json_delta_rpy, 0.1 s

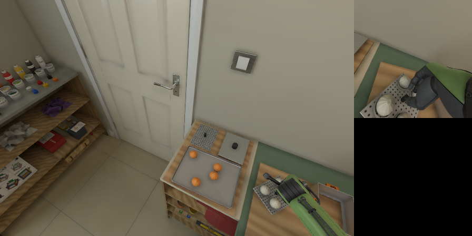R 346 -487 68, 1 -3 -100, 48 -87 3, 18, tips 15 30 125, 24 63 125, 6 63 125, -10 40 66. Base. Camera 129 -10 822, 67 -8 -74, -11 -99 0

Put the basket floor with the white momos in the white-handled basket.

{"arm": {"position": {"x": 0.4, "y": -0.1, "z": -7.0}, "rotation": {"roll": 0.6, "pitch": 0.2, "yaw": 0.0}, "grip": 0.18}}
